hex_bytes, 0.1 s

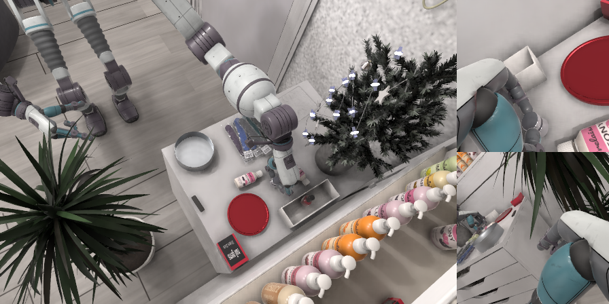R -406 919 486, 87 35 34, 36 0 -93, 85, tips 21 -14 152, 22 128 153, 8 55 93. L 269 912 287, 0 100 0, -55 0 84, 12, tips 24 -34 133, 26 -79 135, 9 -55 92. Camera 932, 10 91 39, 99 -11 0

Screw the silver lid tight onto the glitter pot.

800800800800800800485800800800800800800800800800800800800800800800FFF800800800800800800800800800
